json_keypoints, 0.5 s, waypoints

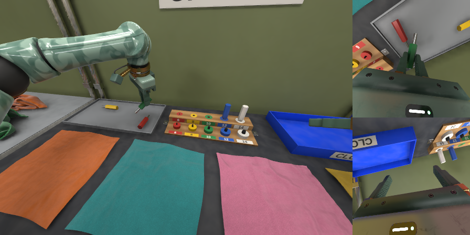R 645 -274 130, 74 34 -58, -37 93 8, 110. L 645 296 93, 18 13 -98, 50 84 20, 20. Base. Head 20 36. Camera 286 30 317, 76 28 -58, 34 -94 0
{"right": {"points": [556.5, -315.4, 199.8, 669.1, -334.4, 125.2, 621.4, -213.9, 135.7]}, "left": {"points": [623.7, 280.7, 209.8, 655.2, 312.6, 96.7, 635.3, 279.1, 88.7]}, "base": [0.0, 0.0, 0.000], "head": [0.351, 0.622]}

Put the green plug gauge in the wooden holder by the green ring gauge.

{"right": {"points": [556.3, -315.5, 199.8, 669.0, -334.5, 125.2, 621.3, -214.0, 135.7]}, "left": {"points": [600.3, 171.5, 206.1, 678.0, 177.3, 114.3, 673.6, 158.0, 111.5]}, "base": [0.1, -0.1, 0.000]}
